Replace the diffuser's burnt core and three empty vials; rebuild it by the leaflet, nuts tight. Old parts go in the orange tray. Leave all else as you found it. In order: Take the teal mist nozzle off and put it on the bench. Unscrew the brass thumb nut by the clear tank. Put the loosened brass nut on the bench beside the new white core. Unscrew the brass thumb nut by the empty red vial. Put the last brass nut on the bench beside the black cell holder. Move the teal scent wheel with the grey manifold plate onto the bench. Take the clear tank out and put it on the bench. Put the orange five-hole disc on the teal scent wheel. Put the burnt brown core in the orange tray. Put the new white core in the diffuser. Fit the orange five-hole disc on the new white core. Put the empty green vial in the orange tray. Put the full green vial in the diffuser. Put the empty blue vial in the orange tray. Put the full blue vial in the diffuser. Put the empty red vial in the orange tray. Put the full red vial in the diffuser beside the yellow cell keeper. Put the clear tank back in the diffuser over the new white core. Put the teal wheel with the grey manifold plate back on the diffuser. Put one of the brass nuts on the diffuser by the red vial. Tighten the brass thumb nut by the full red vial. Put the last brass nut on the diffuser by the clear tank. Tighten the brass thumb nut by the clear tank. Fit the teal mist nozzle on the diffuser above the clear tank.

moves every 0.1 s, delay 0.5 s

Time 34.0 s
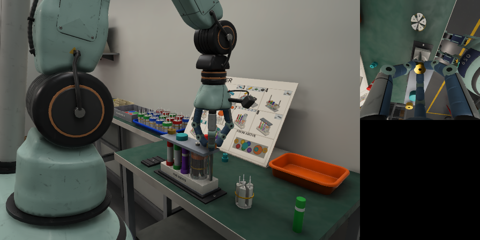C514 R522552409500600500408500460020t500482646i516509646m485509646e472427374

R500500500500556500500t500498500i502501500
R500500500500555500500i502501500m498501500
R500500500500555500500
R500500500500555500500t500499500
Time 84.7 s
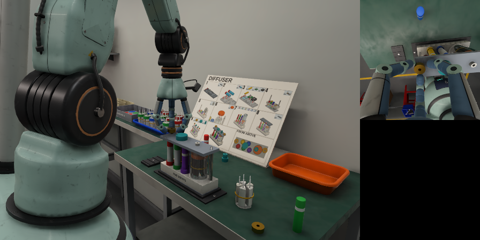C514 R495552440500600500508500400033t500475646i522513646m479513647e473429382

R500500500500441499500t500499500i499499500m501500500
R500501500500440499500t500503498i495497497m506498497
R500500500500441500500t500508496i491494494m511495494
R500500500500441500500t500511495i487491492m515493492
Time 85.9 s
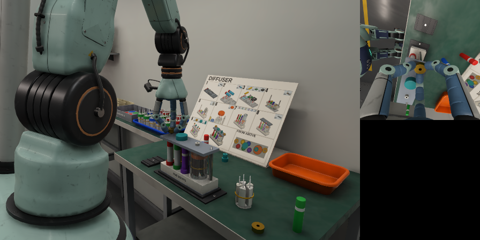C514 R495552440500600500577500564020t500482646i516510646m485508646e473429382

R500500500500440500500
R500500500500441500500
R500500500500441499500
R500500500500441499500
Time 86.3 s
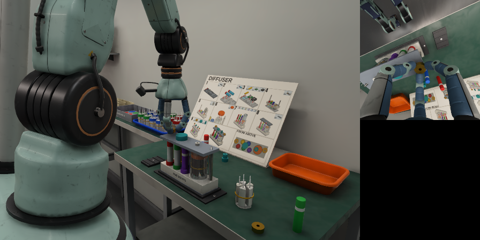C514 R495552440500600500498500600020t500482646i516510646m485508646e473429381

R499499499500441500500
R500500499500440500500
R500500500501440500500
R500500500500441499500
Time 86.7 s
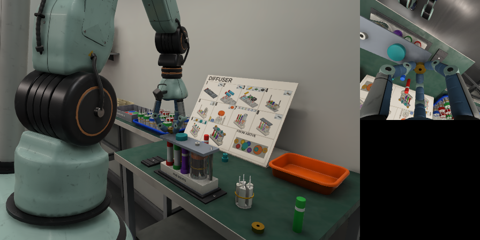C514 R495552441500600500421500561020t500482646i516510646m485508646e473429382

R500500500500445499500
R500500500500466500500
R501500500500488500500
R500500500500498500500t500508497i489494495m510494495
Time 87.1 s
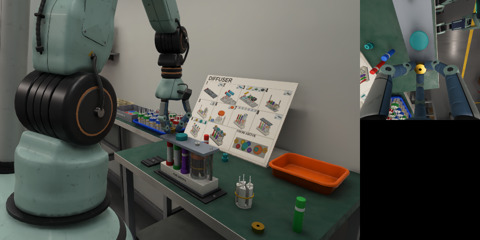C514 R495552440500600500403500477020t500482646i516509646m485509646e473429382

Rt500506498i491495496m508495496
hold
hold
R500498500
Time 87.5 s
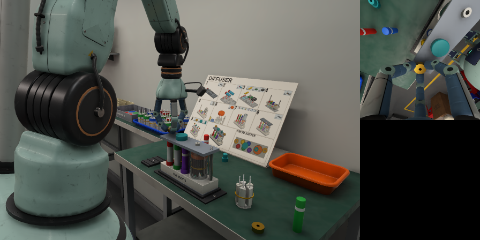C514 R495552440500600500428500431020t500482646i516509646m485509646e473429382

R500497500
R500497500
R500497500
hold
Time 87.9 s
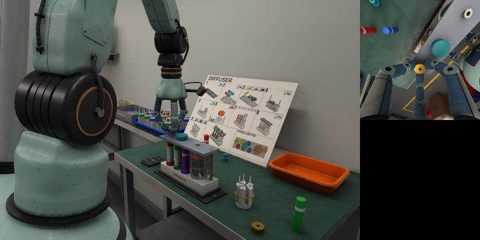C514 R495552440500600500428500431021t500481646i517509646m485509646e473429382

R500499500
hold
hold
R500491502m507495496
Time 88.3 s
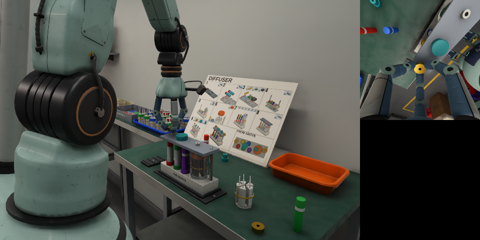C514 R495550440500600500428500431021t500481646i517509646m485508646e472429381

R501485507
R501493523500501500500
R501506539
R501517549500501500500
R501524550501502500500
R500534543t500509496i489495495m509494495
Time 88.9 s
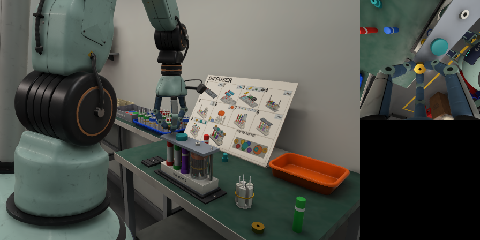C514 R495548441500600500428500431021t500481646i517509646m485508646e472429379

R501543533501501500500t500510496i487494494m511493495
R501550519t500510495m511493494
R500551507i487493493
R500543501i488492494m512493494
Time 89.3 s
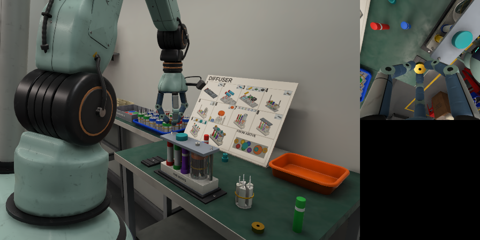C514 R495551458500600499427499432021t500481646i516509646m485508646e477435397

R500533500
R500521499
R500511499
R500504499t500508497i489494495m510494495
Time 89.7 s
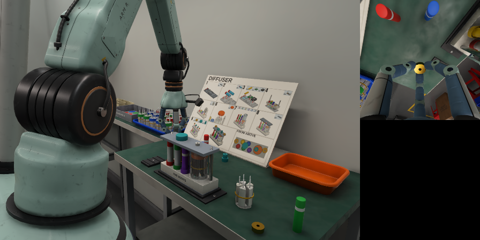C514 R495570470500600499426499433020t500482646i516510646m484508646e481446414

Rt500506498i491495496m508495496
R500500500
hold
Rt500505498i493496497m506497497
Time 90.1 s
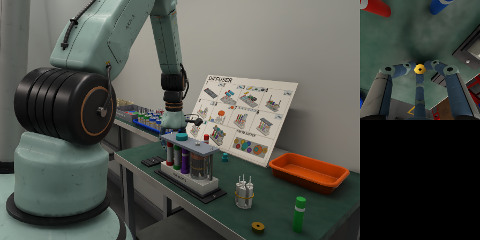C514 R495583470500600500426500433020t500482646i516509646m485508646e483451419

Rt500502499i498499499m502499499
Rt500499500i501501500m499501500
Rt500497500i503502500m497501500
Rt500495500i504502500m496502500
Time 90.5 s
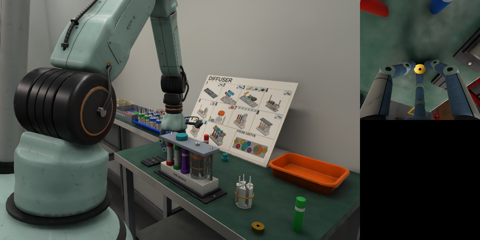C514 R495584470500600500426500433021t500481646i516509646m485508646e483451419

Rt500491500i507504500m492505500
Rt500494500
hold
R500498500
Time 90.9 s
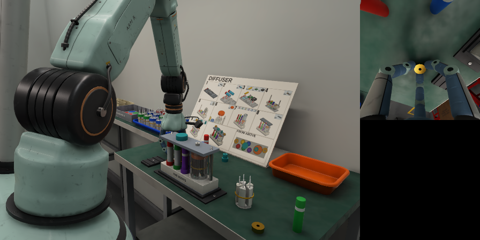C514 R495584470500600500426500433023t500480646i517510646m483509646e483451419

R500490500
R500478500
R500463499500501500500
R501451496500503500500
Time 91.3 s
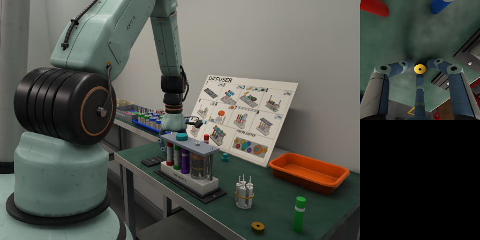C514 R495584470500600500426500433039t500472646i524514646m476513646e483451419

R502445486500510500500
R504446475499518500500
R507455461499528501500
R509467450499536501500
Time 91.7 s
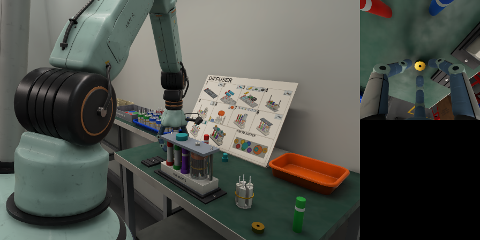C514 R495577470500600500426500433041t500472646i525515646m475514646e481446414

R510477444499541501500
R510484442499543500500
R510490445499540500500
R508496453499534500500
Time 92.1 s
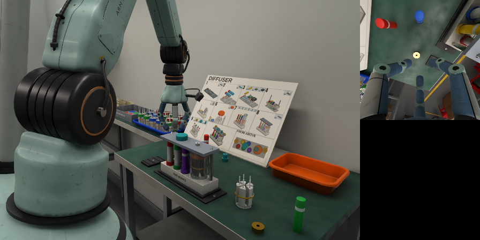C514 R497554462500600501414501450041t500472646i525515646m475514646e477434395

R505507472498521500500
R502514489
R501512498499502500500
hold
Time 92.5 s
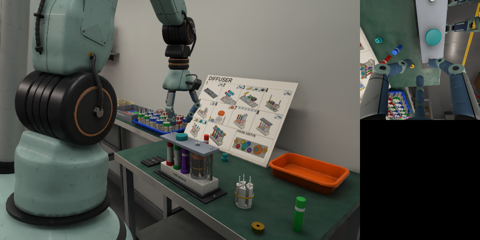C514 R501544438500600501400500508041t500472646i525515646m475514646e470427374

hold
hold
R500505500
R500510500
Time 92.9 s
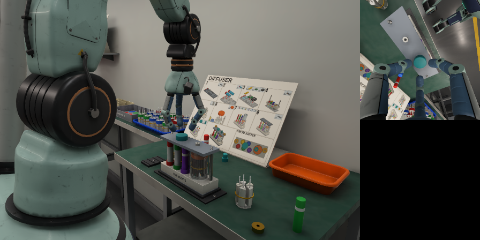C514 R503547428500600500406500533041t500472646i525515646m475514646e469427372

R500511500
R500509500
R500505500
R500502500
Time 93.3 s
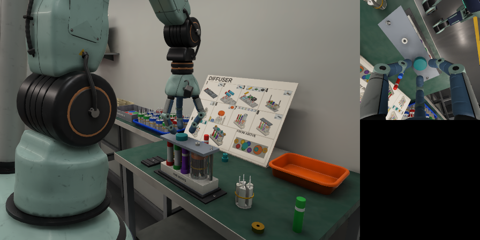C514 R503548428500600500406500533041t500472646i525515646m475514646e469427373

hold
hold
Rt500504500i496498500m504498500
hold
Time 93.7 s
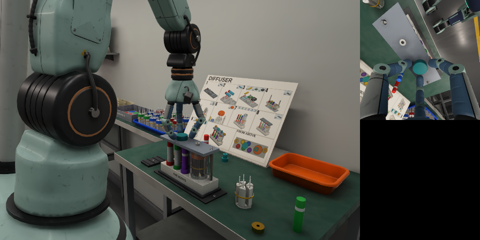C514 R503552428500600500406500533041t500472646i525515646m475514646e471428376

Rt500504500i496498500m504498500
Rt500504500i496498500m504498500
Rt500504500i497498500m504498500
Rt500499500i500499500m501500500
Rt500506497i491495496m509495496
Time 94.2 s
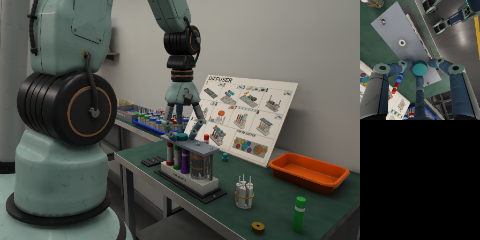C514 R503553428500600500406500533037t500474646i523514646m476513646e471428376

Rt500514493i482490490m518490490
R500499500t500519491i476486486m524486486
R500491500i478487487
R502482501
R515480504t500515493i481490490m520489489
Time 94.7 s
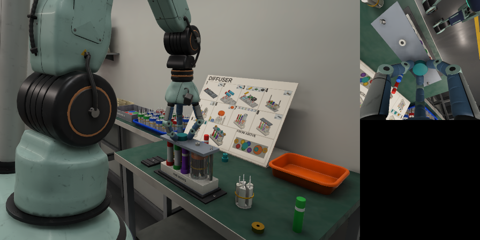C514 R503552428500600500406500533032t500476647i521512647m479512647e471428376

R530485507t500513494i484492492m517491491
R544496510t500515494i482490491m519489490
R551508512t500517493i479489489m521488488
R550523512t500518492i478488488m522487487
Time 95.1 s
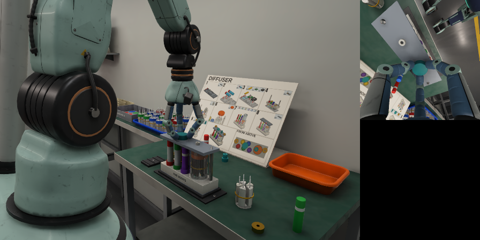C514 R503550428500600500406500533027t500478646i519510645m481511646e470427373

R544535510
R540542509
R535543508
R526543505
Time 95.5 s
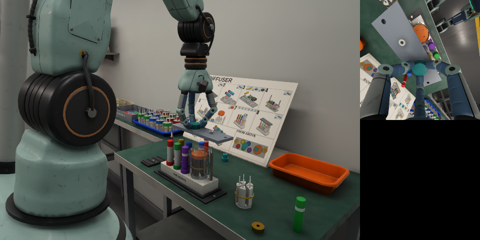C514 R517546431500600500406500534028t500478646i519511646m481511646e476430380

R516540503
R507536501
R501530501
R499521500
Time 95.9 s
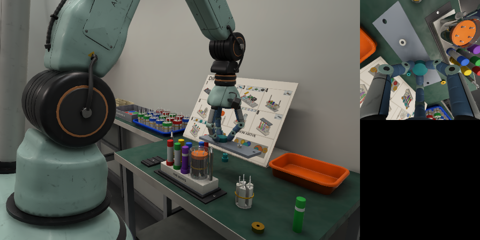C514 R536561436499600500406499533027t500478646i518511646m480511646e493440394

R499512500
hold
hold
R500501500t500513494i483491491m517490491
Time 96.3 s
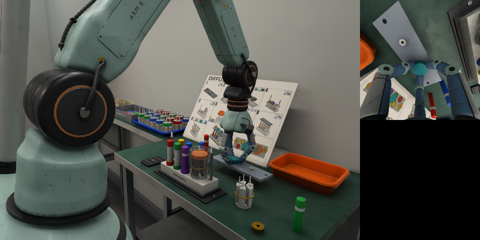C514 R542577437499600500406499533027t500478646i518511646m480511646e502448401

Rt500505498i494497497m506496497
Rt500499500i501500500m499500500
Rt500497500i503501500m498501500
Rt500495500i504502500m496502500
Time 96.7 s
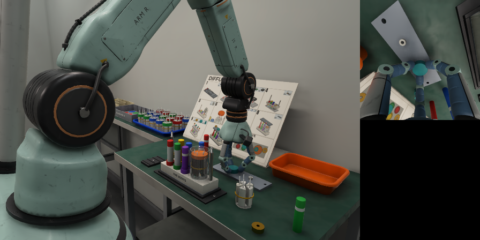C514 R542582437500600500406500533027t500479646i518511646m480511646e503450402

Rt500484500i514508500m487508500
Rm487508500
Rt500490500i509505500m491506500
Rm497502500
hold
R500498500
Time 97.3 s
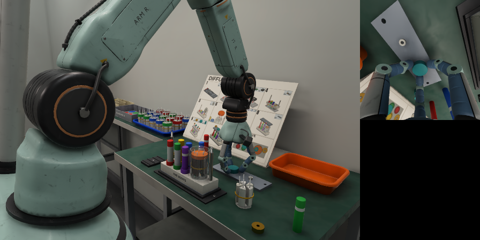C514 R542582437500600500406500533041t500471646i524514646m475514646e503450402

R500489500
R498478499500502500500
R491466493500508500500
R484457486500515500500i500500501
R478450481500521500500
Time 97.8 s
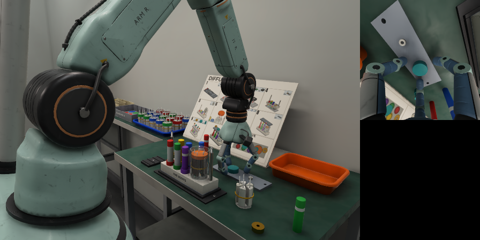C514 R542582437500600500406500533061t500461646i533519646m466519646e503450402

R473449478500525501500
R467456473500528501500
R462467469499528501500
R461484467499526501500
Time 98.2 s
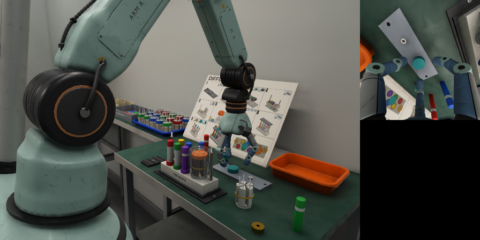C514 R540570435500600500409500541061t500461646i533519646m466519646e495441395

R463500469499522502500
R477512480499513502500
R492517493500505501500
R499513499
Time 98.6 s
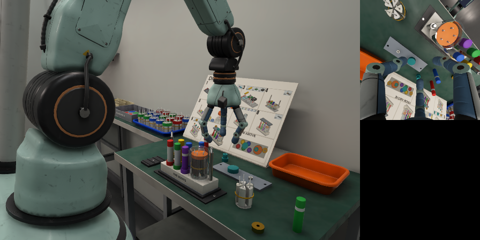C514 R527550424501600501431500572061t500461646i533519647m466519646e476429378

hold
hold
hold
R500506500
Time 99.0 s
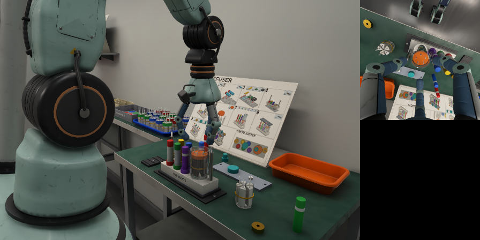C514 R515551414500600500452500588061t500461646i533519647m466519646e470427373

R500511500
R499512500
R499510500
R500506500
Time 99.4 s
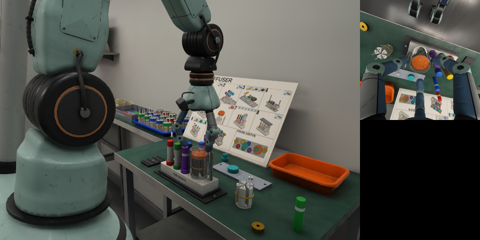C514 R515553414500600500452500588061t500461646i533519647m466519646e471427373

hold
hold
hold
Rt500504501i495497500m504498501
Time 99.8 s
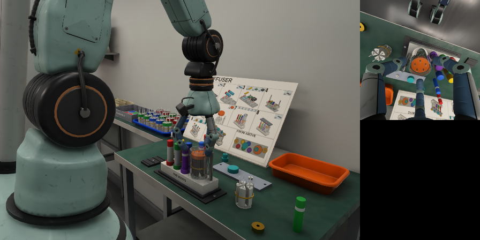C514 R515557414500600500452500588061t500461646i533519647m466519646e474428376

hold
Rt500504500i495497499m504498500
Rt500506500i495497500m505497500
Ri495497500m505497500
Rt500505500i500501500m501500500
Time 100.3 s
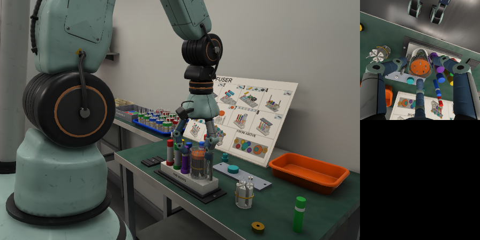C514 R515558414500600500452500588060t500462646i532519647m467519646e474428376

Rt500502499i496498498m505498498
Rt500507497i490494496m510494496
Rt500510496i485491494m515491494
Rt500511496i485491494m515491494
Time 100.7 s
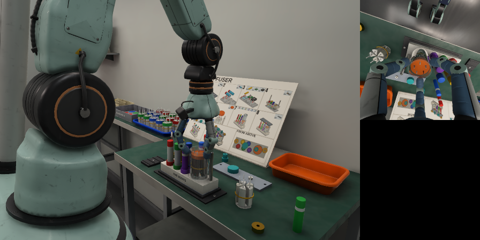C514 R515558414500600500452500588049t500468647i528516647m471517647e474428376

R500495500i485492495m515492495
R500486500t500510497
R500472500
R500458500
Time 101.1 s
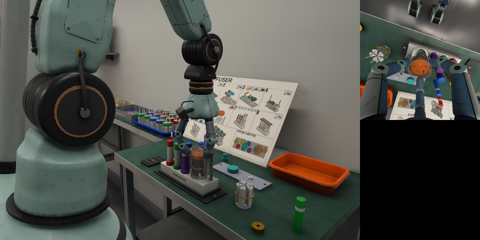C514 R515558414500600500452500588047t500469646i527515646m472516646e474428376

R502449500
R506445499
R520458496
R539484491
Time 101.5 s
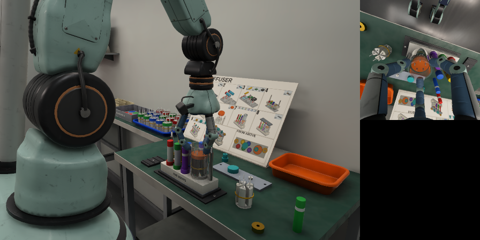C514 R515552414500600500452500588047t500469646i527515646m472516646e470427372

R552508489499501500500
R554522488
R553528487
R553530487500501499500
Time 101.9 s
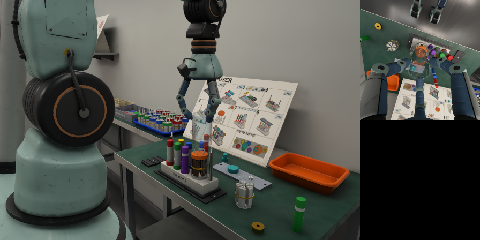C514 R518531413500600501452500588047t500469646i527515646m472516646e460425364

R552531488
R550532488499501499500
R540535490
R524539494500501499500
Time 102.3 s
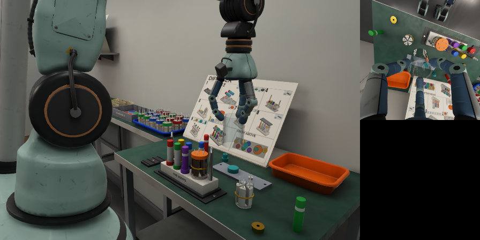C514 R541537408499600500453499588047t500469646i527515646m472516646e476428375

R510538498
R503536499
R500527500
R499517500
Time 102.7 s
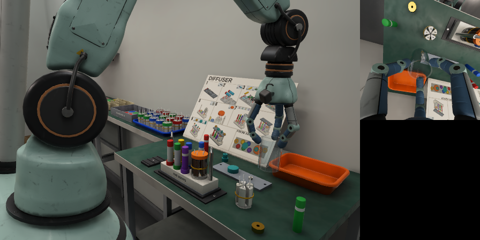C514 R561551403499600500454500589047t500469646i527515646m472516646e496437381

R499509500
hold
hold
Rt500508498i488495496m511494497
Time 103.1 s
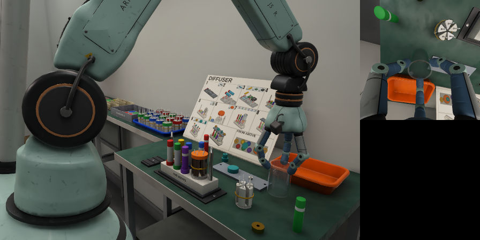C514 R564566403499600500455500589047t500469646i527515646m472516646e505443384

Rt500503499i496498499m504498499
Rt500499500i501500500m499500500
Rt500497500i503501500m498502500
Rt500495500i504502500m497502500
Rm497502500
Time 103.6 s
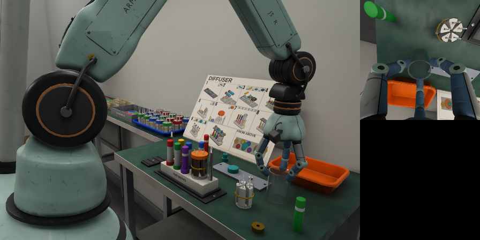C514 R564568403500600500455500589049t500468646i527516647m471516647e506443384

Ri503502500m499501500
hold
R501498500
R501491500t500499500
R498483500
R488476503
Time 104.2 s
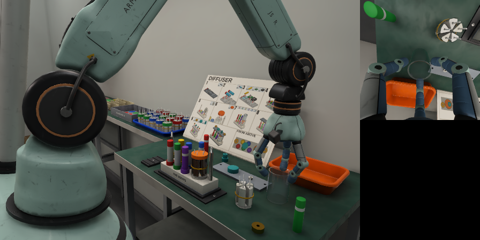C514 R564568403500600500455500589057t500463646i532518647m468519647e506443384

R476472506
R463472509500499500500
R453475511
R449480512
R447484512500499501500
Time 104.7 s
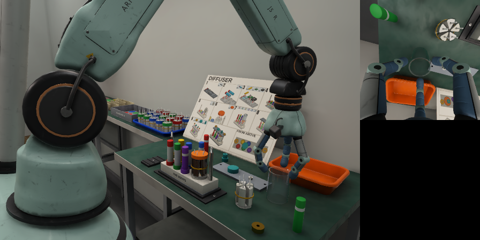C514 R563563403500600500455500589058t500462646i532518647m468519647e501440383

R446490513
R445496513500498501500
R451503512
R461509509
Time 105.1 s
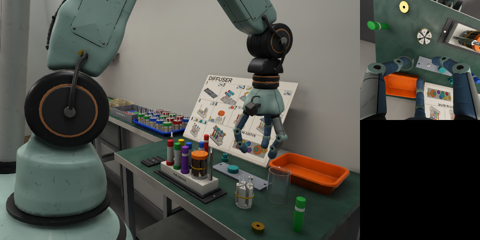C514 R546551407501600500454500589058t500462646i532518647m468519647e483431379

R478514506
R492516502
R499510500
R500503500
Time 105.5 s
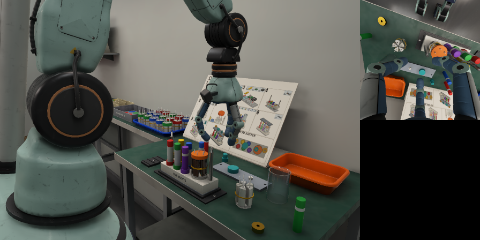C514 R523548412501600500452501588058t500462646i532518647m468519647e470427372

hold
hold
R500508500
R501515501
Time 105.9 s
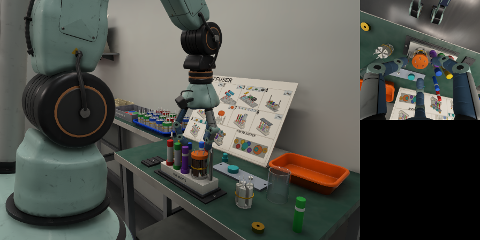C514 R515554414500600500452500588058t500462646i532518647m468519647e471427374

R501517501
R500514501
R500508500
hold
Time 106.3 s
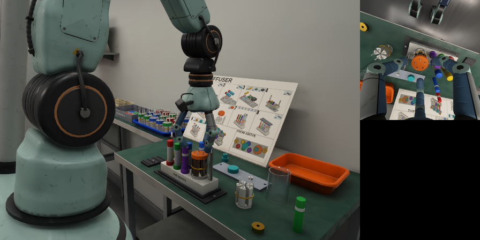C514 R515554414500600500452500588058t500462646i532518647m468519647e472428374

hold
hold
Rt500504500i496498500m504497500
hold
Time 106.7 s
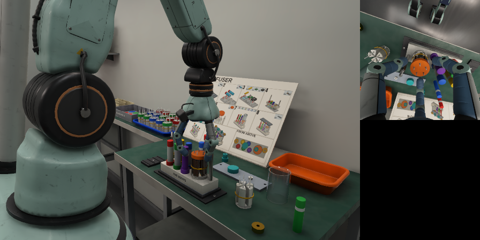C514 R515561414500600500452500588058t500462646i532518647m468519647e476429378

Rt500504500i496498500m504497500
Rt500504500i496498500m504498500
Rt500504500i496498500m504498500
Rt500504500i496498500m504498500
Rt500504500i496498500m504498500
